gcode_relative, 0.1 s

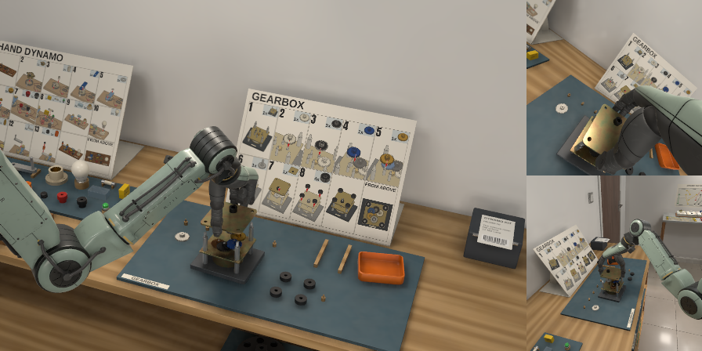R 523 -343 999, -1 0 -100, 99 -14 -1, 90, tips 20 2 149, 30 112 150, 8 112 150, -14 51 67. Camera -777 -712 1944, 83 19 -53, 25 -97 4

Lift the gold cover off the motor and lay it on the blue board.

G91 G1 X0.3 Y-0.3 Z1.3 A0.0 B0.0 C0.0 S75.7
